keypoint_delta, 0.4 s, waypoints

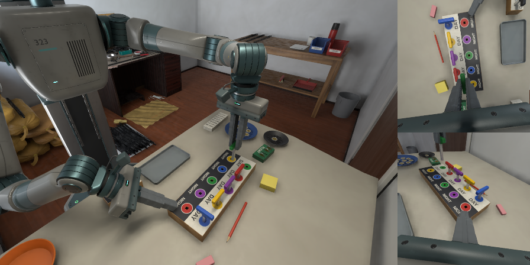R -75 511 334, 77 63 10, 13 0 -99, 0. L 118 393 473, 0 100 0, -79 0 62, 11. Camera 1343, 0 59 80, 100 -1 0

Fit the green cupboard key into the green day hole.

R501505500496504505498504496 L562544531509500493492500507
